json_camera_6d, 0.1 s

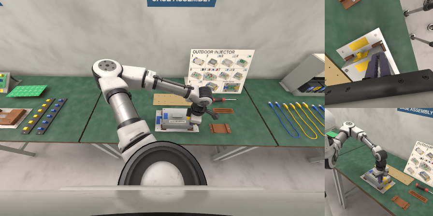R 168 84 621, 0 58 81, -24 79 -56, 7. Base. Head 0 55. Camera 630, 0 -57 -82
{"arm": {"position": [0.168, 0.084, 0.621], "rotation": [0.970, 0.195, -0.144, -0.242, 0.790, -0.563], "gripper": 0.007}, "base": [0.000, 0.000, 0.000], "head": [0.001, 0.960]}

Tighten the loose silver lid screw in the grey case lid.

{"arm": {"position": [0.168, 0.084, 0.620], "rotation": [0.725, 0.563, -0.397, -0.688, 0.594, -0.417], "gripper": 0.005}, "base": [0.000, 0.000, 0.000], "head": [-0.001, 0.959]}
